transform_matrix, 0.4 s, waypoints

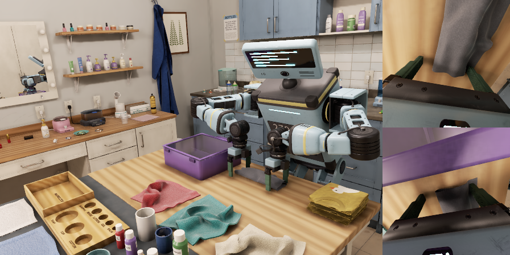R 408 -82 15, 3 -1 -100, -100 2 -3, 108. L 407 128 16, 5 0 -100, -100 2 -5, 107. Base. Camera 1397 817 619, -60 -75 -27, -77 64 -7
right matrix: -0.017 -0.999 0.031 0.408 -1.000 0.017 -0.006 -0.082 0.006 -0.031 -0.999 0.015; gripper: 0.108
left matrix: -0.022 -0.999 0.045 0.407 -1.000 0.022 0.003 0.128 -0.004 -0.045 -0.999 0.016; gripper: 0.107
base: 0.000 0.000 0.000

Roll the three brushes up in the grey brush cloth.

right matrix: -0.017 -0.999 0.037 0.395 -1.000 0.017 -0.007 -0.081 0.006 -0.037 -0.999 0.014
left matrix: -0.021 -0.999 0.049 0.394 -1.000 0.021 0.003 0.128 -0.004 -0.049 -0.999 0.014; gripper: 0.108
